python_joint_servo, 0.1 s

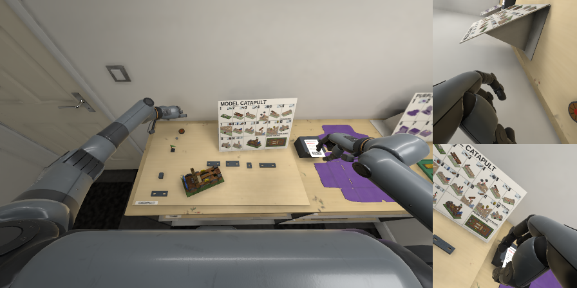R joints -43 67 20 134 48 -50 28, 409 -425 275, 2 -1 -100, 100 0 2, 13, tips 17 26 124, 25 67 125, 6 44 75, -13 40 67. L joints 40 39 -38 59 108 -34 -115, 742 228 158, 70 -4 -71, -8 99 -14, 29, tips 17 -15 108, 27 -78 109, 6 -44 75, -13 -40 66. Torso joints 864. Base. Head 0 56. Camera 120 0 767, 56 0 -83, 0 -100 0
right.servo_j([-0.752, 1.171, 0.353, 2.344, 0.839, -0.866, 0.497])
right.gripper.move(0.013)
right.move_thumb(0.017, 0.026, 0.124)
right.move_index(0.025, 0.067, 0.125)
right.move_middle(0.006, 0.044, 0.075)
right.move_ring(-0.013, 0.040, 0.067)
left.servo_j([0.706, 0.687, -0.670, 1.025, 1.880, -0.602, -1.999])
left.gripper.move(0.029)
left.move_thumb(0.017, -0.015, 0.108)
left.move_index(0.027, -0.078, 0.109)
left.move_middle(0.006, -0.044, 0.075)
left.move_ring(-0.013, -0.040, 0.066)
torso.move(0.864)
base.move(0.000, 0.000, 0.000)
head.move(-0.001, 0.976)

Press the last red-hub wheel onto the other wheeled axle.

right.servo_j([-0.759, 1.173, 0.366, 2.350, 0.846, -0.870, 0.497])
right.gripper.move(0.014)
right.move_index(0.025, 0.068, 0.125)
left.servo_j([0.707, 0.696, -0.677, 1.040, 1.879, -0.597, -1.985])
left.move_index(0.026, -0.078, 0.109)
torso.move(0.838)
